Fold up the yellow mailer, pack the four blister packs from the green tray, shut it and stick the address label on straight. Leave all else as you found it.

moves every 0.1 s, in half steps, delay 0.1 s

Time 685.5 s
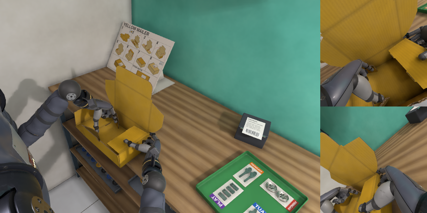C538 R490652401429512569570512570069t524491623i515605623m506544574r490541567l478539559e501649271 L455655420509599487433496426053t515500625i515407627m506456566r490458559l479459554e376658391

Rt486502499 Lt500503500i500497499m500500503r500501503
Rt486502500 Lm500500503l500500502
Lr500500502
Rt487501500 Li500498500m500500502l501500501
Lt500502499
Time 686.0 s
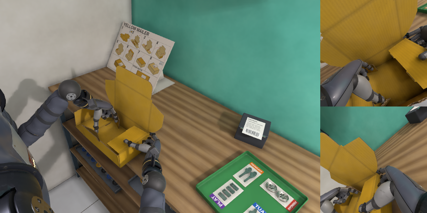C538 R490652401429512569570512570068t523491623i515605623m506543575r490541567l478539559e501649271 L455654419509599487433496426057t515502625i515404626m506457571r490459563l479460557e376658391

Rt486502499m500501500 Lr500500501l500501501
Lm500500501
Rt486503500
Rt487501500
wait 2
Rt486502499
hold
Rt486503500
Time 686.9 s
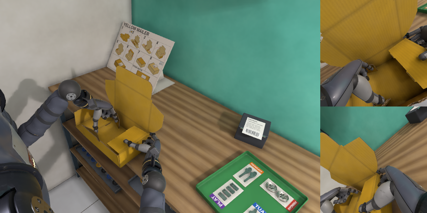C538 R490652401429512569570512570068t523491623i515605623m506544574r490541567l478539559e501649271 L455654420509599487433496426058t515503625i515403626m506456573r490459564l478461558e376658391

Rt487501500
hold
Rt486502499
hold
Rt486503500m499500500
Rt487502500
hold
Rt486503500
hold
hold
Rt485502500m501499500
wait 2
Rt485503499m500500501
hold
Rt487503499
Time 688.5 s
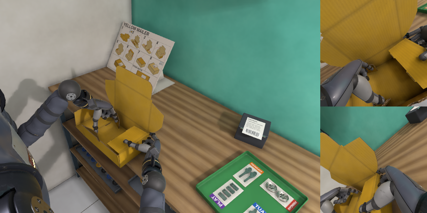C538 R490652401429512569570512570068t522491623i515605623m506543574r490541567l478539559e500649271 L455654419509599487433496426058t515503624i515403626m506456573r490459564l478461558e376658391

Rt485503499
Rt486503500
Rt487503500m500501501
Rt489502500
Rt490502500
Rt489502500
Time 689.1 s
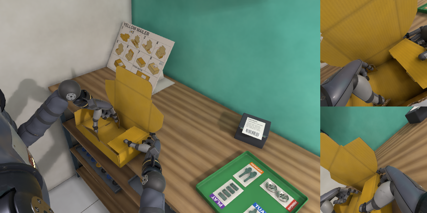C538 R490652401429512569570512570068t523491623i515605623m506543574r490541567l478539559e500649271 L455654419509599487433496426058t515503624i515403626m506456573r490459564l478461558e376658391

hold
hold
hold
Rt487502500
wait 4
Rt486502499
hold
hold
Rt487501500m501500500
L498486504t500488501i500512501
Rt486501500 L491460511t501471500i501528500m500500498r500500498l501499499
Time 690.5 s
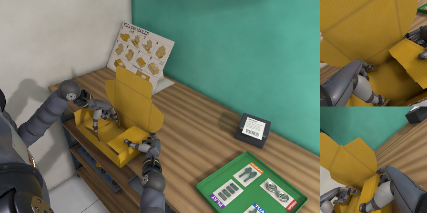C538 R490652401429512569570512570067t524492623i515605623m506544574r490541567l478539559e500649271 L455654420509599487433496426058t515503624i515403626m506456573r490459564l478461558e376658391

L473446521498500497500t502456495i503543494m500500497r500500497l501499497
Rt485501499 L448452533492500491500t503459490i504539489m500500497
Rm499500500 L424464542488498486500t499506500i498492500m500500502r500500502l500500502e433482522
L408474550484498484500t498527503i497471504m500501503r500501504l500501504e387466522
L423482543487498485500m500501503e392466506
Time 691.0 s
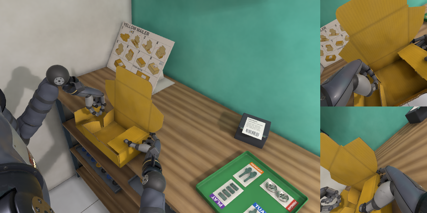C538 R490652401429512569570512570068t523492623i515605623m507544574r490541567l478539559e500650271 L445643426515597482433497426000t517461620i518446621m506457570r490459562l479460556e372655397

L461492522495498489500i499488500m500500502e443482495
Rt485502500 Le485496496
Lm500499501
hold
R501500502500500500500
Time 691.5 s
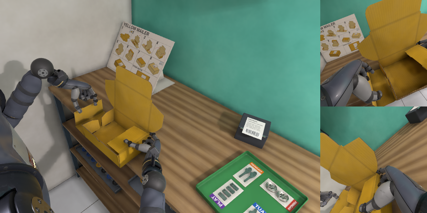C538 R490652401429512569570512570068t523491623i515605623m506544574r490541567l478539559e500650271 L435641431523595477434498425037t514489624i515417625m506457574r490460566l479461559e357651397

R501500502 L501500502
hold
hold
hold
hold
hold
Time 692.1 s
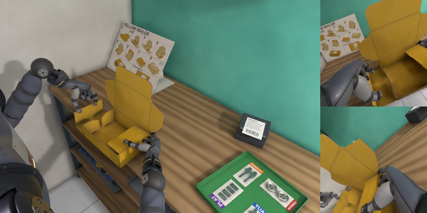C538 R490651401429511569570513570068t517491623i515605623m506544574r490541567l478539559e500650271 L435640431523595477434498425037t515489624i515417625m506456574r490460566l479461559e357651397

hold
Rt491502499
hold
Rm500500501
Rt492501500
Rt493501500
hold
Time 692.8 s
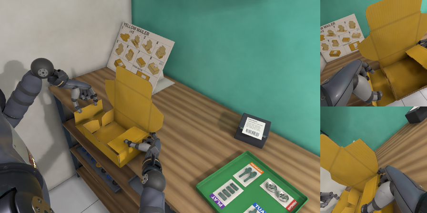C538 R490651401429511570570513570068t518491623i515605623m506543574r490541567l478539559e500650271 L435641431523595477434498425037t515489624i515417625m506456574r490460566l479461559e357651397

Rm500500501
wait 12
Rm500500502
Rt493501499
hold
hold
hold
Rm500501501
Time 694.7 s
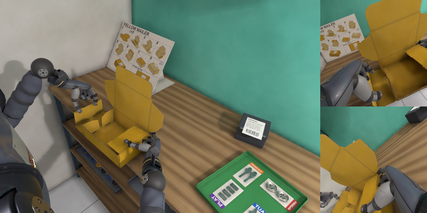C538 R490651401429511570570513570067t519492622i515605623m506543575r490541567l478539559e500650271 L435641431523595477434498425037t515489624i515417625m506456574r490460566l479461559e357651397

hold
Rt493500500
hold
hold
hold
hold
hold
hold
Rm499500500
hold
hold
Rt492501500
hold
hold
hold
Rm501500500
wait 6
Rt492502499
hold
hold
Rt492501500
hold
hold
hold
hold
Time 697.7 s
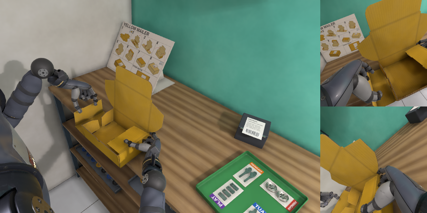C538 R490651401429511569570513570068t518492623i515605623m506544574r490541567l478539559e500650271 L435641431523595477434498425037t515489624i515417625m506456574r490460566l479461559e357651397

Rm500499501
hold
hold
hold
hold
hold
hold
Rm500501500
hold
hold
hold
hold
hold
hold
Rm499500500
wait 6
Rm501499501
hold
hold
hold
hold
Rt491501499
hold
Rt491501500m500501500
hold
Rm500501500
hold
hold
hold
Rt492502500
hold
hold
Rm500499500
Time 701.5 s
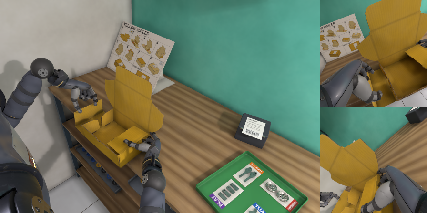C538 R490651401429511569570513570068t518491623i515605623m506543574r490541567l478539559e500650271 L435641431523595477434498425037t515489624i515417625m506456574r490460566l479461559e357651397

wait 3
Rt492502499
hold
Rm499500500
Rt492502500
R500508500t494502500
Rt495502500m500501501
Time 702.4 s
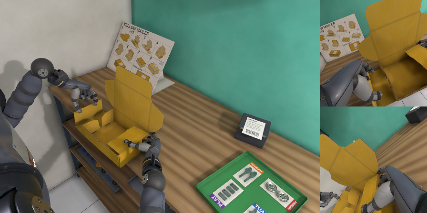C538 R490651401429511569570513570068t518491623i515605623m506543574r490541567l478539559e500650271 L435641431523595477434498425037t515489624i515417625m506456574r490460566l479461559e357651397

hold
hold
hold
Rt493501500
Rm501500501
hold
hold
hold
hold
hold
Rt492502500
hold
Rm499500500
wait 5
Rt491502500
hold
Rm501500500
hold
hold
hold
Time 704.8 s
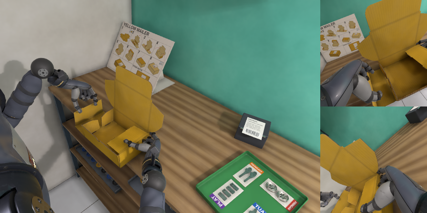C538 R490651401429511569570513570068t519492623i515605623m506544574r490541567l478539559e500650271 L435641431523595477434498425037t515489624i515417625m506456574r490460566l479461559e357651397

hold
hold
hold
hold
Rm499500500
hold
Rt491502500
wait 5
Rt491501499m501500501
L489502505501496494500
R501510502 L465504516506486484500
R500512500 L446506524509478474500
R500514500t492502500 L439506527511476473500
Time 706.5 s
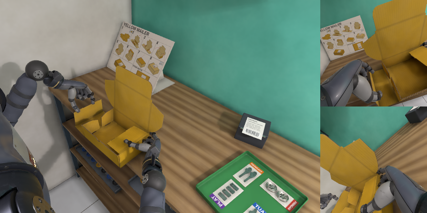C538 R490651401429511569570513570068t519491623i515605623m507543574r490541567l478539559e500650271 L431641434532593482439505421037t515489624i515417625m506456574r490460566l479461559e355652391

R500514500 L439506527511476473500
R500516500t491501500 L442508528511476473500e480498393
R500516500m499500500 L442514525511476473500e466480397
R500516500 L444520521511476473500e458468400
L450536512511478473500e463462397
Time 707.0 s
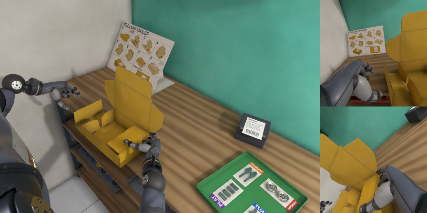C538 R490652401429511569570513570069t522490623i515605623m506544575r490541567l478539559e500649271 L415643441557582500462527411037t515489624i515417625m506456574r490460566l479461559e348652362

Rt488502500 L458560499511478473500e471454394
L470572489509480477500e476452408
R498514501 L486570483508484483500e473454436
Rt487503500 L505562479505488489500e470460467
L524552474e486480480
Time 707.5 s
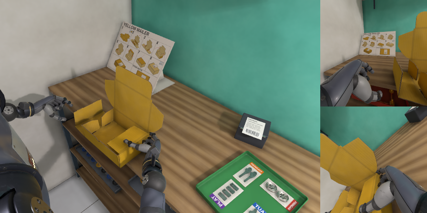C538 R490652401429511569570513570069t522490623i515605623m506544575r490541567l478539559e500650271 L407658440571569518484539409037t515489624i515417625m506456574r490460566l479461559e339640338

L540544473e515502483
Rm501500500 L545538477e519510489
Rt486503500 L550528488e525518497
L558516504e543534507
L551506511e544536511
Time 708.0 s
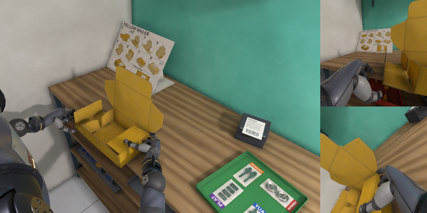C538 R490652401429511569570514570069t522490623i515605623m507544574r490541567l478539559e500650271 L418668434571568519486540409037t515489624i515417625m506456574r490460566l479461559e341640334

Rm499500500 L527500508
hold
hold
hold
L501502502
hold
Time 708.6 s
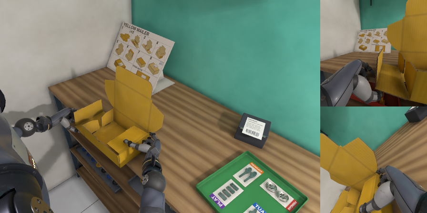C538 R490652401429511569570514570069t522490623i515605623m506544574r490541567l478539559e500650271 L424669436571568519486540409037t515489624i515417625m506456574r490460566l479461559e347644336

hold
hold
Rt486503499
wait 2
Rt489502500
Rt490502500m501500500
Rt489502500 L501500502
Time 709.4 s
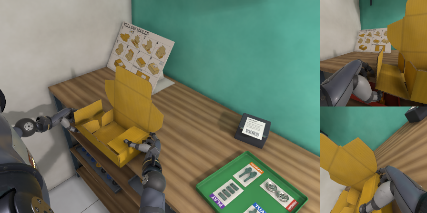C538 R490652401429511569570514570069t522490622i515605623m506543574r490541567l478539559e500650271 L424669436571568519486540409037t515489624i515417625m506456574r490460566l479461559e347644336

Rt487503500
hold
hold
Rt486502500
hold
hold
Rt485503500
hold
hold
hold
hold
Rt485504500
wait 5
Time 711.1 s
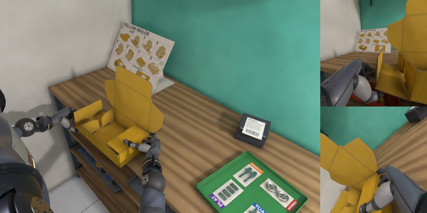C538 R490652401429511569570514570069t522490623i515605623m507544574r490541567l478539559e500650271 L424668436571568519486540409037t515489624i515417625m506456574r490460566l479461559e347644336

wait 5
Rt486503499
hold
Rt487503500
Rt489503500
Rm499500500
Rt487504500
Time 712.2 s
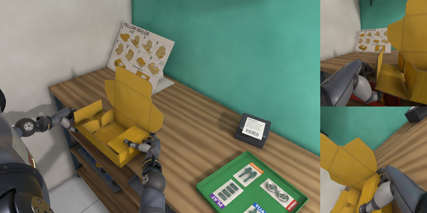C538 R490652401429511569570514570069t523490623i515605623m507543574r490541567l478539559e500650271 L424669436571568519486540409037t515489624i515417625m506456574r490460566l479461559e347644336

hold
hold
Rt486503500
hold
hold
Rt486503500
hold
hold
Rt485504500
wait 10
Rt485504500
hold
hold
hold
hold
hold
Rt485504500
hold
hold
hold
hold
Rt485503499
hold
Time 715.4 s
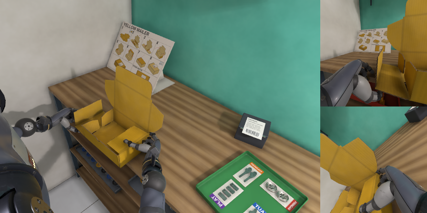C538 R490652401429511569570514570069t522490623i515605623m506543574r490541567l478539559e500650271 L424668436571568519486540409037t515489624i515417625m506456574r490460566l479461559e347644336

Rt485503500
Rt487502500
R500514500
Rt486504499
Rt486504500
Rt486503500
Rt488503500
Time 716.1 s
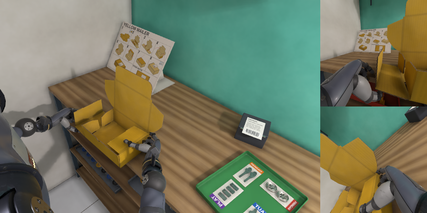C538 R490652401429511569570514570069t522490623i515605623m506543574r490541567l478539559e500650271 L424668436571568519486540409037t515489624i515417625m506456574r490460566l479461559e347644336

Rt487503500
hold
hold
Rt486503500
hold
Rt486504500
hold
hold
Rt486503500
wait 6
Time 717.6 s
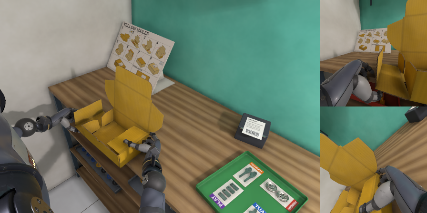C538 R490652401429511569570514570070t522490623i515605623m506543574r490541567l478539559e500650271 L424668436571568519486540409037t515489624i515417625m506456574r490460566l479461559e347644336

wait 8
Rt487503499
hold
Rt489503499
Rt486503500
Rt488504501
Rt490504501m501500501
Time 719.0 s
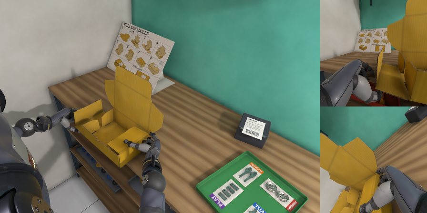C538 R490652401429511569570514570069t522490623i515605623m506543574r490541567l478539559e500650271 L424668436571568519486540409037t515489624i515417625m506456574r490460566l479461559e347644336

Rt493504500
Rt491503500
hold
Rt489501500
Rm499500500
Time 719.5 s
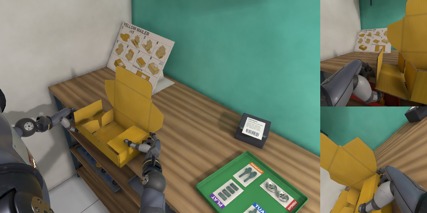C538 R490652401429511569570513570069t525491623i515605623m507543575r490541567l478539559e501650271 L424669436571568519486540409037t515489624i515417625m506456574r490460566l479461559e347644336

Rt488502500
L503494501498504501500
Rt487502500 L511472502488512508500e488506532
L514456503486520515500e470506562
Rt486502500 L514462503497526509500t501500500
Rm501500500 L514476500510530500500
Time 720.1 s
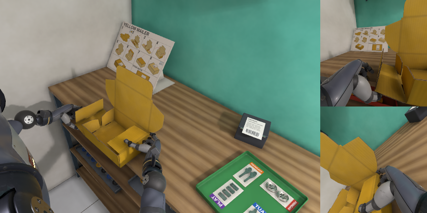C538 R490652401429511569570513570069t524491622i515605623m506543574r490541567l478539559e501649271 L425663435568572509477533409038t514490624i515417625m506456574r490460566l479461559e344645342

L513482498517532496500
Rt486502500 L514484495520534494500
Rt485503500 L515484497520534494500t501498501e425432600
L513488498518532495500t501499500e462460572
Rm500501501 L515486497518532495500i501500500e501502533
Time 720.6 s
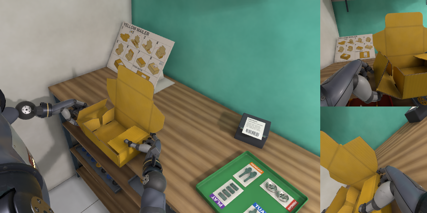C538 R490652401429511569570513570069t523490623i515605623m507543574r490541567l478539559e501649271 L429658434571570498452547426038t515490624i514417625m506456574r490460566l479461559e323632365

Rt485503500 L518482495520532494500
L518482495520532494500i501501500
Rm499500501 L516486499520532494500t500499500i501501500
L514490500522532493500i501501500
Rt484503499 L513494498523530491500
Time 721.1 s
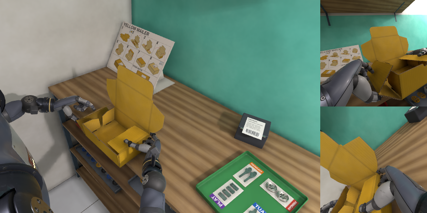C538 R490652401429511569570513570069t523491623i515605623m507544574r490541567l478539559e500650271 L433653433573568490437561452038t515490624i515417625m506456574r490460566l479461559e327637372

L512496497523526491500
L511498498526526492500t501498500
Rt486502500 L511498498526526492500
Rt485502500 L512498499525526490500t501497500
L512498499525526490500t501497501
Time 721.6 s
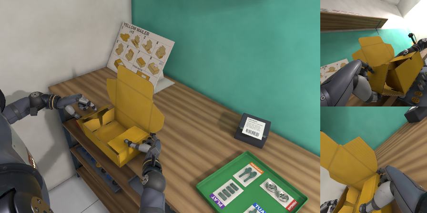C538 R490652401429511570570514570068t523491622i515605623m506544574r490541567l478539559e500650271 L435652432575564486434574486039t514491624i515417625m506456574r490460566l479461559e335644376

Rt484503500 L512498499526528492500t501496501
L511498498526528492500
L512500499526526492500t501495500
L512498499526526492500
Rm501500501 L514498495525524490500e515500536
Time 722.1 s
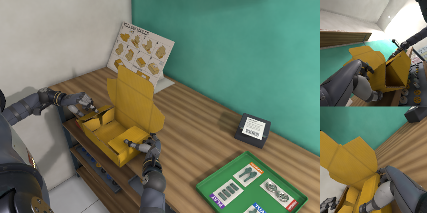C538 R490652401429511569570514570070t523490623i515605623m506544574r490541567l478539559e500650271 L438651431577561483442579521038t515491625i515417625m506456574r490460566l479461559e342647385

L519496489522516490500e514502520
L525492480520510494500t499496500i499500501
L534488472518502502500i499500500
L537490470520498511500t499495499
L526496478521498520500
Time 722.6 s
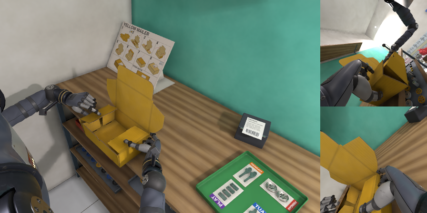C538 R490652401429511570570514570070t522490623i515605623m507544574r490541567l478539559e500650271 L443649427578561485450574544038t516490625i515417626m506456574r490460566l479461559e345647390

Rm499499501 L517504489524500525500t499495499
L512506492525500526500
L510506493521498524500
L506502498512498514500
Rt486503499m500500501 L503500501503500505500
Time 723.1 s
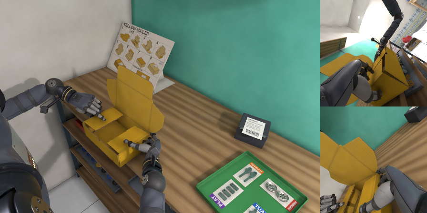C538 R490652401429511570571514570069t522490623i515605623m506543574r490541567l478539559e500650271 L447650423562579502435549558036t515488624i515417625m506456574r490460566l479461559e340641397

Lt500498500i501500500
Rt487503499
Rt487503500
Rt486504500 Lt500499501
Rt487504501 L503502501
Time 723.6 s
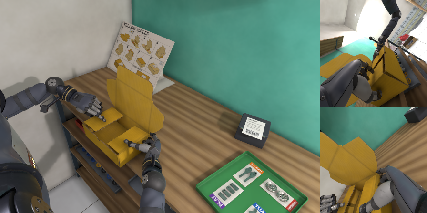C538 R490652401429511570571513569069t522490623i515605623m506543574r490541567l478539559e500650271 L447650423561579503435549558036t515488624i515417625m506456574r490460566l479461559e340641398

Rt491503500 L504502499
Rt489503500
hold
Rm501501501 Lt499497500
hold
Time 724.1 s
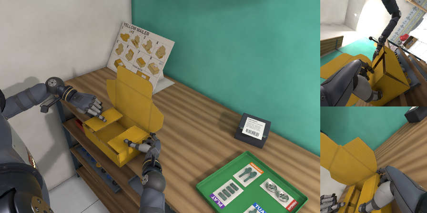C538 R490652401429512570570513570068t524491623i515605623m506543574r490541567l478539559e500650271 L448650423561579503435549558038t515490625i515417625m506456574r490460566l479461559e340641398

Rt487503500
hold
hold
Rt486502500 Lt500497499
Lt500496499
Rm499500501
Rt486503500
Rt485503500
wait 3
Rt485503500
hold
Rt484503500
Lt500498500
hold
hold
